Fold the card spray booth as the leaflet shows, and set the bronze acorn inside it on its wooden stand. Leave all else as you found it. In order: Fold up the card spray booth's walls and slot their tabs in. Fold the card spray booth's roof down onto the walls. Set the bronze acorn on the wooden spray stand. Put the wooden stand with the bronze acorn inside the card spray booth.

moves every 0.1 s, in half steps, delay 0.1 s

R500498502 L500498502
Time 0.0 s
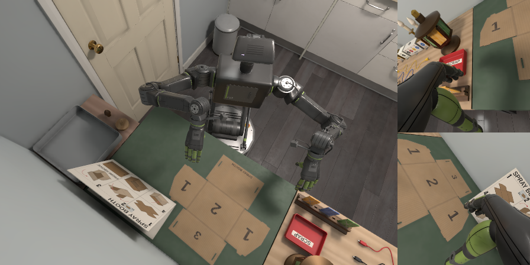C566 R505741336500600500486500401096t515488623i521606624m504606625r487607622l472604602e448724396 L624759309501600501514499599096t515512623i521394624m504394625r487393622l472396602e677752372

R500496502 L500494502
R500488502e500490500 L498486502e500490500
R498476502e500478500 L498476502e500478500
R498464502e498466500 L498466502e500466500
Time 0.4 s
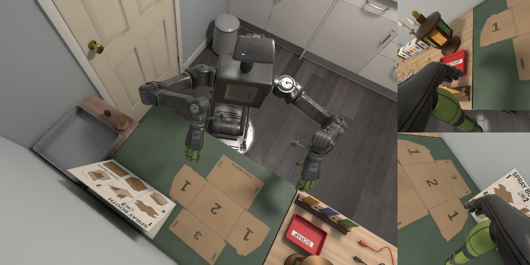C566 R505740336500600500486500401096t515488623i521606624m504606625r487607622l472604602e448723396 L624757309500600501514499599096t515512623i521394624m504394625r487393622l472396602e676751372

R498458502e500458500 L500456502e500458500
R500450502e502454500 L500448502e498454498
R500448502e502456500 L500448502e498456496
R500452502e502460498 L498452502e498460496
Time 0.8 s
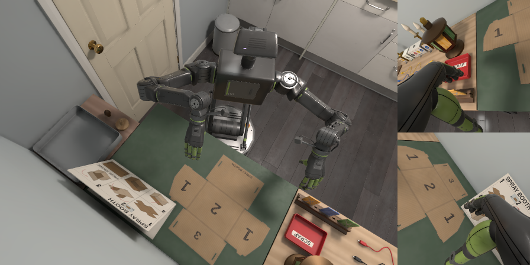C566 R505730336500600500486500401096t515488623i521606624m504606625r487607622l472604602e448714396 L624748309500600501514499599096t515512623i521394624m504394625r487393622l472396602e676743372

R498456502e500460500 L498456502e498460498
R498460502e498462500 L500460502e500462502
R498456504e500458500 L500456502e500458500
R500458504e500458500 L500456502e500458500
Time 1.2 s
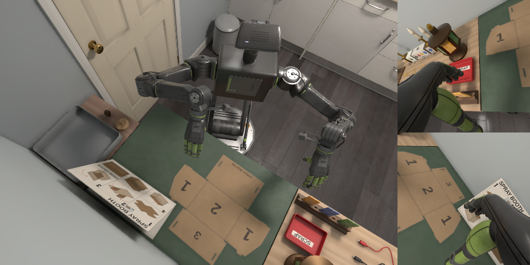C566 R505721336500600500486500401096t515488623i521606624m504606625r487607622l472604602e449705396 L624739309501600501514499599096t515512623i521394624m504394625r487393622l472396602e676734371

R500458502e500458500 L500456502e500458500
R500456502e500458500 L498456502e500458500
R498458502e500460500 L498458502e500460500
R498460502e500462500 L500458502e500462500
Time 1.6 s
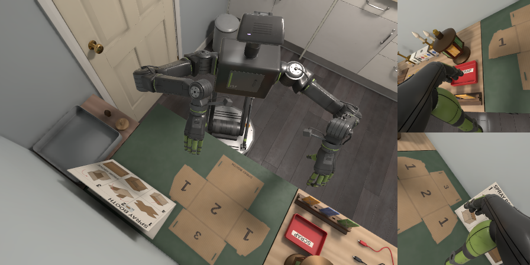C566 R505711336500600500486500401096t515488623i521606624m504606625r487607622l472604602e449696396 L624729308500600501514499599096t515512623i521394624m504394625r487393622l472396602e676724371

R500462502e500464500 L500460502e500462500
R500460502e500464498 L500460504e500464500
R500458504e500460500 L498458504e500462500
R498458504e500460500 L498460502e500460500
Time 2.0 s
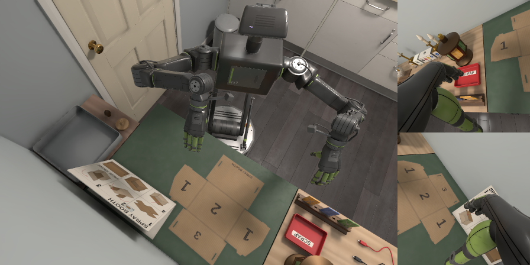C566 R505703336500600500486500401096t515488623i521606624m504606625r487607622l472604602e449688396 L624721309500600501513499599096t515512623i521394624m504394625r487393622l472396602e676716372

R498460502e500462500 L500458502e500460500
R500460502e500462500 L500460502e500462500
R500462502e500464500 L498462502e500464500
R500466502e498466500 L498466502e500466500
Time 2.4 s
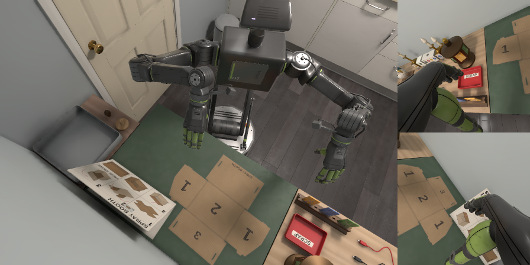C566 R505695336500600500486500401096t515488623i521606624m504606625r487607622l472604602e449679396 L624713308500600501514499599096t515512623i521394624m504394625r487393622l472396602e676707372

R498474502e496470500 L500474504e502470504
R498486504e496482500 L500484504e504482502
hold
hold
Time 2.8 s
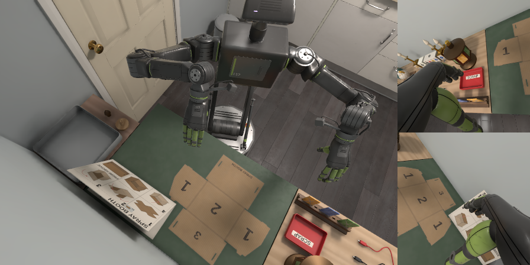C566 R505691336500600500486500401096t515488623i521606624m504606625r487607622l472604602e448673396 L624708309501600501514499599096t515512623i521394624m504394625r487393622l472396602e677701372

hold
hold
hold
B500502498
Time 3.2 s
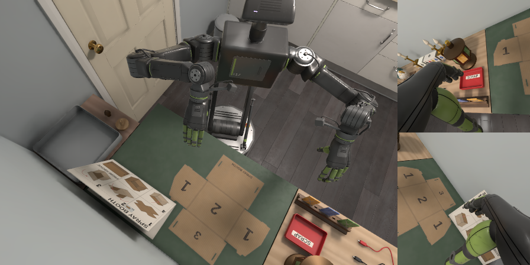C566 R505691336500600500486500401096t515488623i521606624m504606625r487607622l472604602e448673396 L624708309500600501514499599096t515512623i521394624m504394625r487393622l472396602e677701372

B500509491
L500498502 B500519481
B499529472
B499538463
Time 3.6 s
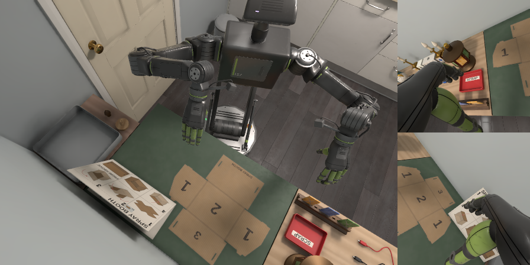C566 R505691338500600500482500402096t515488623i521606624m504606625r487607622l472604602e451673399 L622708306501600501517499598096t515512623i521394624m504394625r487393622l472396602e678701369

B500545456
B501551450
B501555446
B501558442
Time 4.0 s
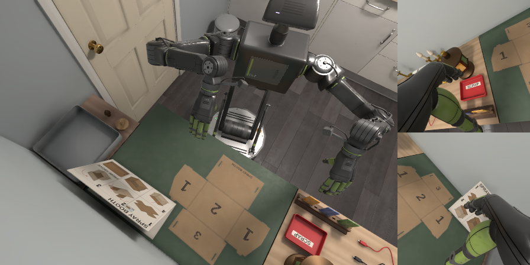C566 R513690343500600500468500405096t515488623i521606624m504606625r487607622l472604602e465673411 L624708296501600501531499595096t515512623i521394624m504394625r487393622l472396602e687701352

B501559441
B501559442
B501556445
B501552449
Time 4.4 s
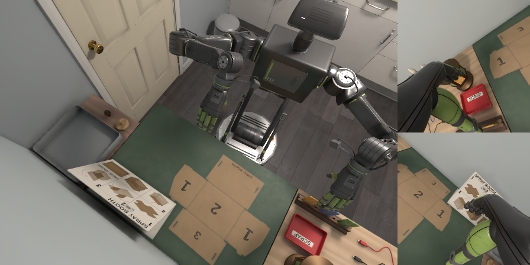C566 R521691349500600500452500412096t515488623i521606624m504606625r487607622l472604602e485673424 L623708283501600501547499588096t515512623i521394624m504394625r487393622l472396602e693701327

B500546454
B500539461
B500531469
R496498506 B500522478
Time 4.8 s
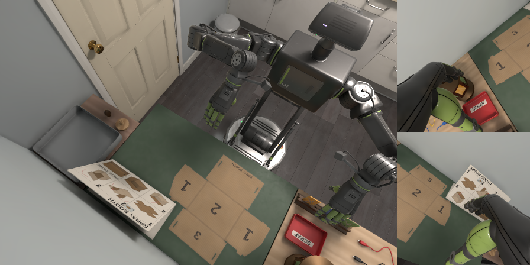C566 R528691352499600500441500419096t515488623i521606624m504606625r487607622l472604602e504673432 L620708273501600501558499581096t515512623i521394624m504394625r487393622l472396602e696701306

B499512488
hold
hold
hold
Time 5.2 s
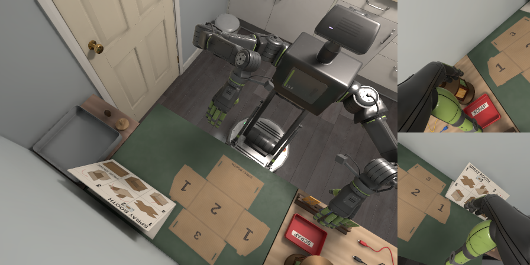C566 R530691353500600500439500421096t515488623i521606624m504606625r487607622l472604602e510673434 L619708271501600501561499579096t515512623i521394624m504394625r487393622l472396602e696701300

hold
hold
hold
hold
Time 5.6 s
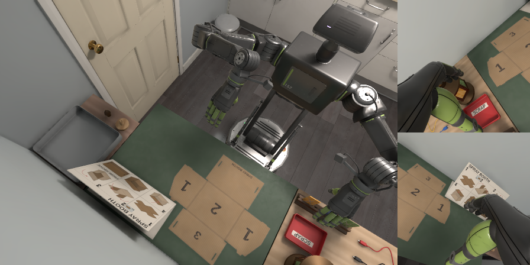C566 R529691353500600500439500421096t515488623i521606624m504606625r487607622l472604602e509673434 L618708271501600500561499579096t515512623i521394624m504394625r487393622l472396602e696701300

hold
hold
hold
R502500500498500498500
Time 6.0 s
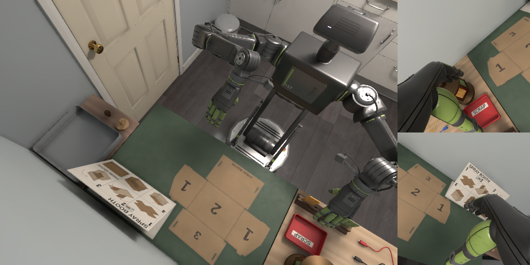C566 R529691353500600500439500421096t515488623i521606624m504606625r487607622l472604602e510673434 L619708271501600500561499579096t515512623i521394624m504394625r487393622l472396602e696701300

R508502496498498494500
R512502491495496490500
R517504485493494486500
R521506481491492482500
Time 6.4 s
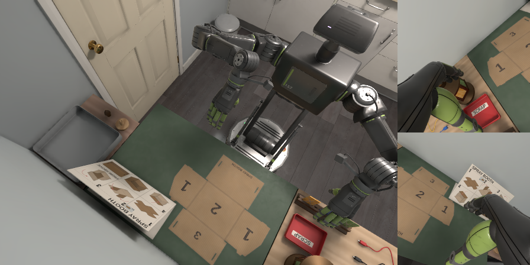C566 R531691351505600497440501420096t515488623i521606624m504606625r487607622l472604602e509674434 L619708271501600500561499579096t515512623i521394624m504394625r487393622l472396602e696701300

R527506478489492479500e498510500
R531504474486492473500e498508502
R534502472486492469500
R538500468484492463500
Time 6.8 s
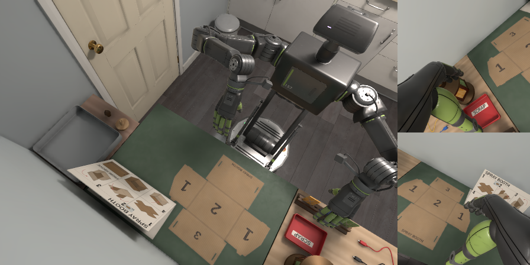C566 R537693346520598491445503416096t515488623i521606624m504606625r487607622l472604602e509676434 L619708271501600500561499579096t515512623i521394624m504394625r487393622l472396602e696701300

R542494466480492459500e494526500
R540486466477492455500e494526504
R538478466477496451500e494528504
R534470464475498445500e496532498
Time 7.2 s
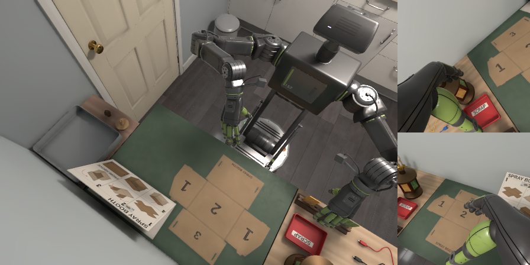C566 R548691336552583479453507412096t515488623i521606624m504606625r487607622l472604602e508681433 L619708271501600500561499579096t515512623i521394624m504394625r487393622l472396602e696701300

R526460464473500441500e496532500
R514452465470504438500e496536502
R502444466470506436500e496536504
R484438467470510432500e498534502
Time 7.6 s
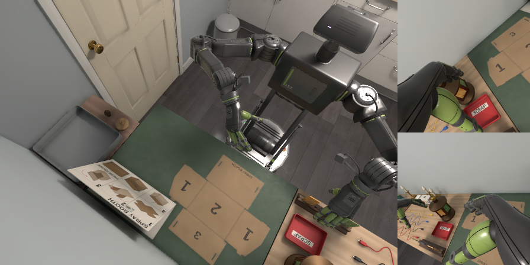C566 R554681327581546464456509411096t515488623i521606624m504606625r487607622l472604602e507688434 L619708271501600500561499579096t515512623i521394624m504394625r487393622l472396602e696701300

R464434470470516428500e496538504
R447436477473518419500e498544508
R429434484477518405500e500544506
R415448491485514387500e502546502
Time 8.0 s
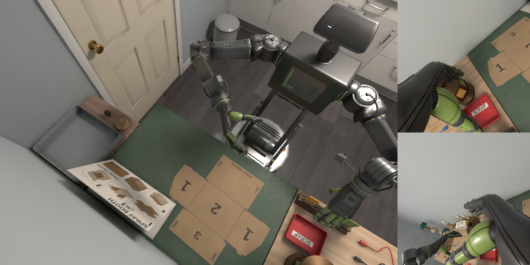C566 R545664320586487451453516413096t515488623i521606624m504606625r487607622l472604602e506696435 L619708271501600500561499579096t515512623i521394624m504394625r487393622l472396602e696701300

R414464497497506376500
R420488499507498371500
R426508498509492373500
R426530496511490373500
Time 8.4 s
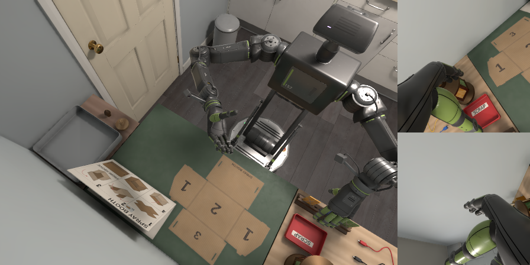C566 R525656319540424448482549415096t515488623i521606624m504606625r487607622l472604602e507705436 L619708271501600500561499579096t515512623i521394624m504394625r487393622l472396602e696701300

R424552494513488373500
R427574492513490375500e508542504
R435596492515492377500e510544501
R450612495519494379500e510540503
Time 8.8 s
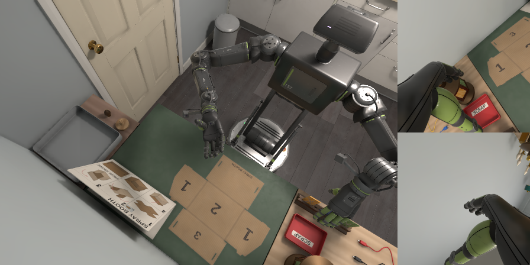C566 R506670317467426442538546420096t515488623i521606624m504606625r487607622l472604602e508713437 L619708271501600500561499579096t515512623i521394624m504394625r487393622l472396602e696701300

R466622500519496383500
R482630503521500385500
R496632508522502389500
R505626516522504397500e512530507
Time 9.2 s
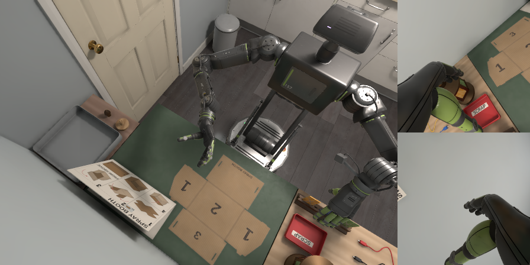C566 R497699316426486434566509425096t515488623i521606624m504606625r487607622l472604602e510721438 L619708271501600500561499579096t515512623i521394624m504394625r487393622l472396602e696701300

R505616524525508404500e511528511
R502600532525512412500e509520510
R494584538524514423500e507516512
R488566541520516431500e505512514
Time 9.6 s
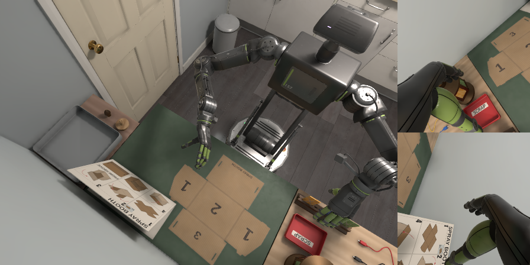C566 R498726322434548442555478419096t515488623i521606624m504606625r487607622l472604602e513727441 L619708271501600500561499579096t515512623i521394624m504394625r487393622l472396602e696701300

R486554541518516437500e503508512
R488542541517514443500e503506512
R490532541515510449500e503504510
R494524538513508455500e503504510
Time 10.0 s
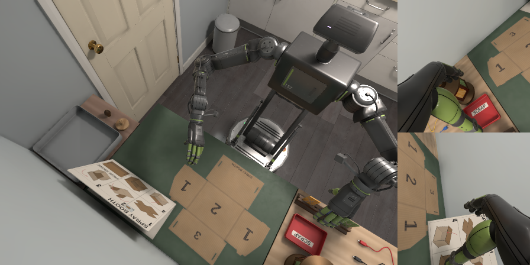C566 R496739331459580456533469411096t515488623i521606624m504606625r487607622l472604602e513729444 L619708271501600500561499579096t515512623i521394624m504394625r487393622l472396602e696701300

R498518534512508459500e500502508
R500510530510508463500e500502506
R501506526508506469500e502502506
R503504522505504476500
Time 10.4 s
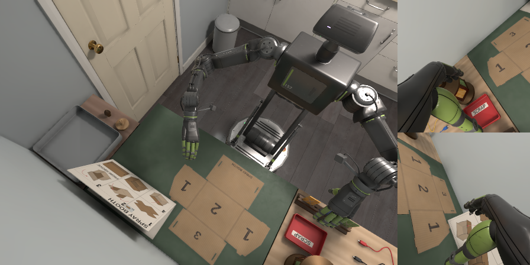C566 R496744338483592465519468407096t515488623i521606624m504606625r487607622l472604602e514730446 L619708271501600500561499579096t515512623i521394624m504394625r487393622l472396602e696701300

R505502518503502480500
R503500514503500484500
R502498508503500490500
R502498504
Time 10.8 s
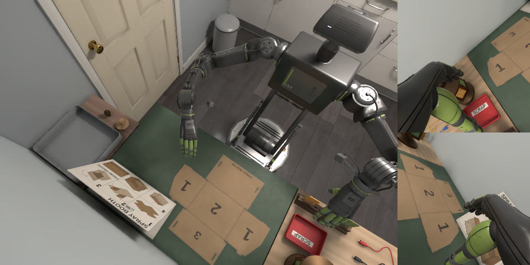C566 R497745342496595468513468406096t515488623i521606624m504606625r487607622l472604602e514730448 L619708271501600500561499579096t515512623i521394624m504394625r487393622l472396602e696701300

hold
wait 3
R502496504
hold
hold
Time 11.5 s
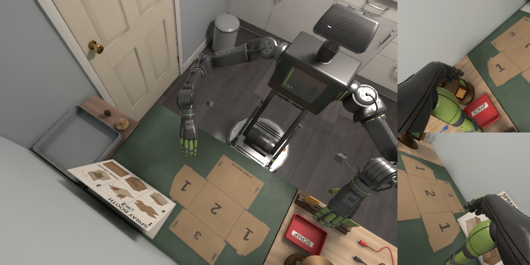C566 R498745342497595468513469406096t515488623i521606624m504606625r487607622l472604602e514730448 L619708271501600500561499579096t515512623i521394624m504394625r487393622l472396602e696701300

hold
R498502498t500510501i500490501m500489500r500489500l500492504 L498510498500506502500t500490501i500510501m500511500r500511500l500508504
R496508494t500512501i500488501m500488500r500488500l500491505 L492522492500512504500t500489501i500512501m500512500r500512500l500509505
R493516490t500512501i500486501m500488500r500489500 L485536485500520508500t500488501i500514501m500512500r500512500
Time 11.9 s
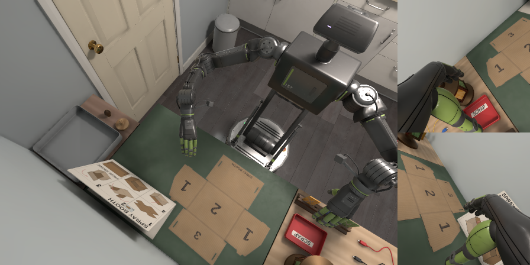C566 R497745342497595468512469406093t515493624i521600626m504601625r488601622l472601604e514730448 L618710271500600501563500578093t515507624i521400626m504399625r488399622l472399604e697702300

R491522486t500512500i500489500m500488500r500489500l501493503 L481548481503526510500t500488500i500511500m500512500r500512500l501507503
R489526485t500513500i500488500m500488500r500488500l501491503 L477560477503530510500t500488500i500512500m500512500r500512500l501509503
R487528483t500512500i500490500m500488500r500488500l501490502 L475564475501532512500t500488500i500511500m500512500r500512500l500510502
R487530483t500512500i500489500m500488500r500488500l500487501 L475564475501534514500t500488500i500511500m500512500r500512500l500513501
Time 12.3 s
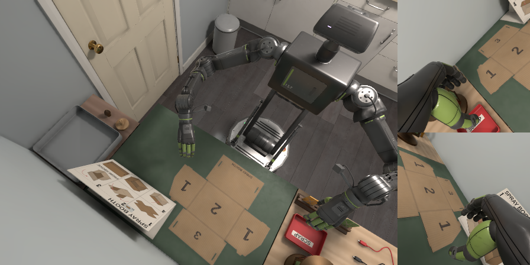C566 R495750339497595468513469406066t515506624i521586626m504588625r488588622l473592608e515732445 L614720267495600503575502566066t515494624i521414626m504413625r488412622l473408608e699707302

R487530483t500511500i500488500m500488500r500488500l500488500 L475564475501534514500t500489500i500512500m500512500r500512500l500512500
R487530485t500509500i500495500m500495500r500493500l500489500 L472566474501534512500t500490500i500505500m500505500r500505500l500511500
R487530483t500502500i500495500m500495500r500495500l500496500 L472568474499532512500t500498500i500505500m500505500r500505500l500504500
R487532481498502500500t500502500m500497500r500497500l500497500 L470570474497528512500t500498500m500503500r500503500l500503500
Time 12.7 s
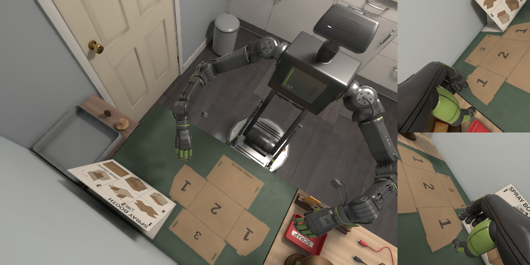C566 R492758334497595468513469406039t515520624i521574626m504574625r488574622l473575609e516734440 L607736260486599507590510542039t515480624i521427626m504426625r488425622l472425609e697715303

R487532481t500502499i500496499m500498499 L468574472493524510500t500499499i500504499m500502499
R485536481500500500500t501513497i500492498m500496499 L466578472488516509500t501488498i500508499m500503499
R483538477t500504500i500497500m500499500 L464582470484510509500t500496500i500502500m500501500
R483540477t500509499i500496500m500497500 L464586470482508509500t500490498i500504499m500503499
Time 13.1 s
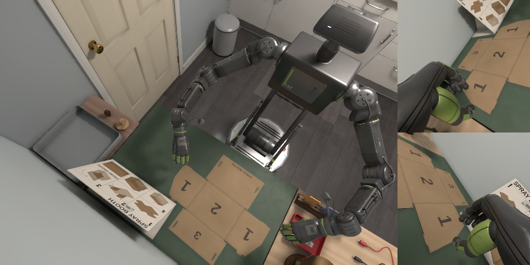C566 R488766329497595468512468406027t516527623i521567624m504571625r488572622l473574609e518736434 L599754253479598504595519526029t516475623i521433625m504429625r488429622l473426609e690723303

R483538477t499494502i500504501m500501501 L464588470480508509500t499504501i500496501m500499501
R483536479 L466582472480506509500
R485532483t500494501 L468572474482504509500i500496501
R489524487 L477554481486504507500
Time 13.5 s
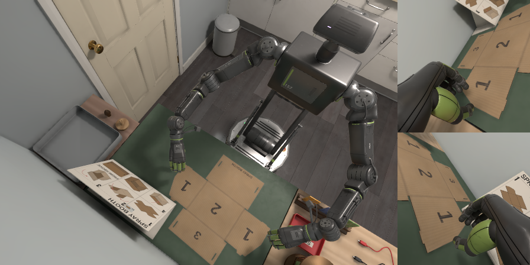C566 R484775324497595468512469406031t515524625i521570625m504571626r488571622l473574609e520738426 L591773246473596493594528518031t515475624i521430626m504429625r488429622l473426609e680732306

R493516490 L485538489490502503500
L494518494
hold
R500496502
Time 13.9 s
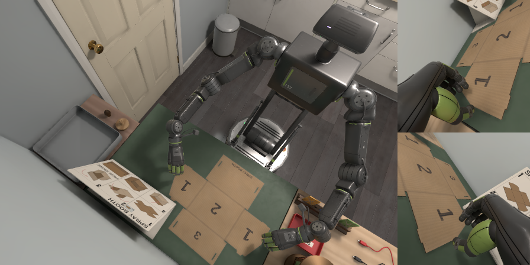C566 R483778322497595468512468406033t515523625i521570625m504571626r488571622l473574609e522738421 L588780243471595488594531515033t515477624i521429626m504429626r488429622l473426609e673736308

L500496502
R502498502
R502500502 L500498502
R502506502 L500504504
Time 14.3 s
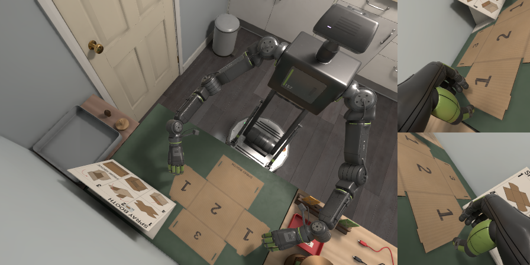C566 R483778322497595468512468406033t515523625i521570625m504571626r488571622l473574609e522738421 L588780243471595488594531515033t515477624i521429626m504429626r488429622l473426609e673736307

R502512502 L500514504
R502522502 L500524504500500502500e490504501
R504530502 L500528504
R504532502 L500530502
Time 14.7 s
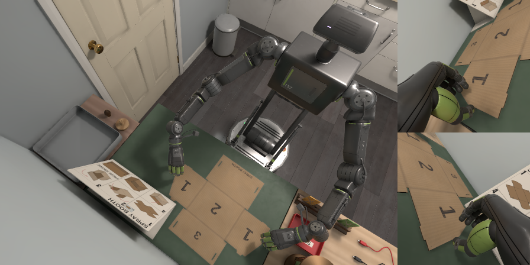C566 R483782322497595468512469406033t515523625i521570625m504571626r488571622l473574609e523738420 L588784244470595488594532515033t515477624i521429626m504429626r488429622l473426609e673737308

R502528502 L500530504
R502522502 L500522504
R504514502 L500516504
R502508502 L502510502
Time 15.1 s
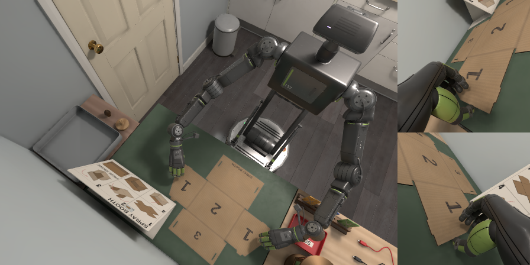C566 R483788322497595468512468406033t515523625i521570625m504571626r488571622l473574609e525740418 L587790244470595488594532515033t515477624i521429626m504429626r488429622l473426609e670739309

R500504502 L502504502
Lt500501500
hold
R502500502t499499500 L500502502t500502501
Lt500503501
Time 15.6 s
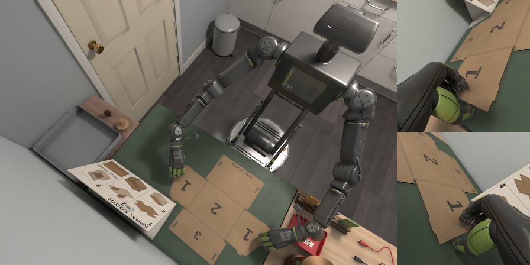C566 R483789322497595468512468406032t515523624i521570625m504571626r488571622l473574609e525740417 L588791244470595488594532515032t515476624i521429626m504429626r488429622l473426609e669739309

hold
Rt500498500
R506498498 L496500506t500503500
R510496495 L493496510t500504500
R514496493 L489496513
R514496493 L491496513
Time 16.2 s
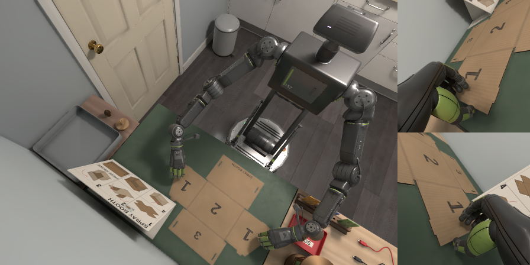C566 R484789321497595468512469406033t515522624i521570625m504571626r488571622l473574609e525741418 L587791244470595488594531515034t514478624i521429626m504429626r488429622l473426609e669739309

R512496495 L491496513t501500500
R510494497 L492494508
R506484498t503503500 L496486506t504496500
R504472498t504505500 L496472506500502500500t505495500
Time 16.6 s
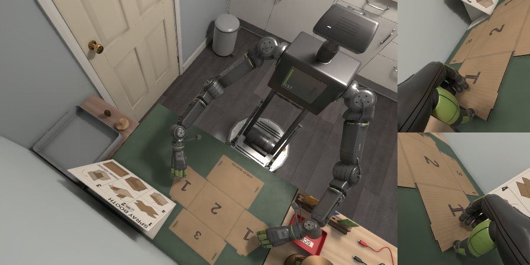C566 R485789320496595468512469406037t512519624i521570625m504571626r488571622l473574609e525741418 L585790246470595487594531515038t512482624i521429626m504429626r488429622l473426609e670739310

R506458500498498500500t505506500 L496458506500504500500t506493500
R510446497500494502500t506507500 L494444508500506500500t506492500
R516432493500492502500t506508500 L489432515498508500500t506491500
R523424487500490502500t507509500 L481424519496510498500t506491499
